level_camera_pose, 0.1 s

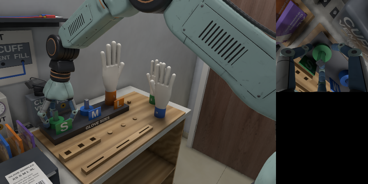R -259 370 561, -16 98 -7, 40 13 91, 57, tips 0 -37 146, 32 18 146, -31 18 146. Camera 424, 3 40 92, 100 -7 0
R435593390484598493540513591057t500500500i500500500m500500500

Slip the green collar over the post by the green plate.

R435591390484598493540513591059m498501500
